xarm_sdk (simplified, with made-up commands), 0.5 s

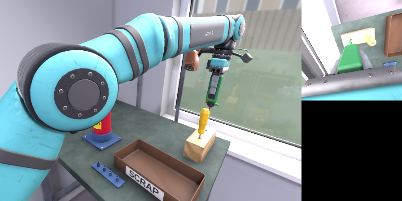R 938 203 1035, 0 0 -100, -91 -42 0, 42. Camera 415 -178 1168, 49 81 -32, 87 -49 9
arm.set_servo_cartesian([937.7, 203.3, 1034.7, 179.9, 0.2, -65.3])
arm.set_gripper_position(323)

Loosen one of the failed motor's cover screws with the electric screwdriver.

arm.set_servo_cartesian([827.4, 253.6, 1099.5, 179.8, 0.2, -65.3])
arm.set_gripper_position(245)
